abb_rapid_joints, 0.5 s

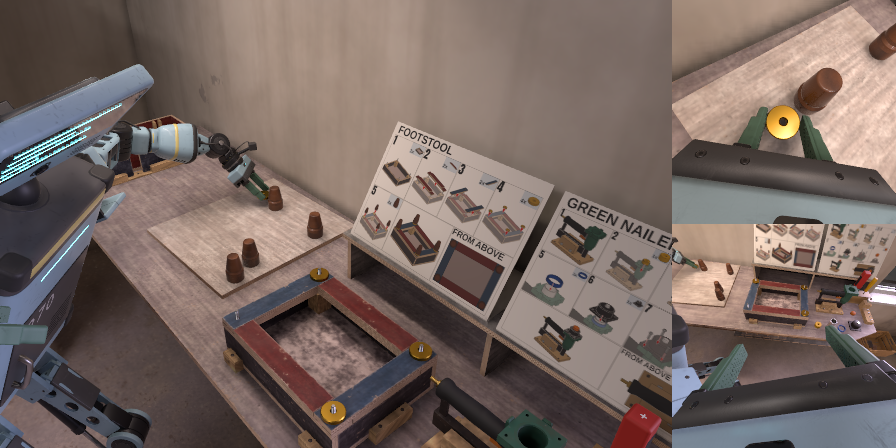R joints 58 78 40 134 -55 90 -3, 293 -303 464, 59 59 -56, 80 -53 28, 110. L joints 140 109 -128 73 -59 42 -55, 353 758 49, 65 -1 -76, -3 -100 -1, 45. Torso joints 401. Base. Camera 725 -757 923, -7 84 -54, 100 8 -1
T_ROB_R: MoveAbsJ [58.4,78.0,39.6,134.1,-54.9,90.2,-2.7], vmax, fine, tool0;
T_ROB_R: g_MoveTo 110.0;
T_ROB_L: MoveAbsJ [140.4,109.5,-128.0,72.9,-59.1,42.4,-54.6], vmax, fine, tool0;
T_ROB_L: g_MoveTo 45.1;
Set_torso [401.2];
Set_base [0.0,0.0,0.0];

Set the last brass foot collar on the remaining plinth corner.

T_ROB_R: MoveAbsJ [58.4,78.0,39.6,134.1,-54.8,90.2,-2.7], vmax, fine, tool0;
T_ROB_L: MoveAbsJ [133.8,113.1,-107.1,82.6,-70.2,54.2,-42.2], vmax, fine, tool0;
T_ROB_L: g_MoveTo 37.1;
Set_base [0.1,-0.1,0.0];
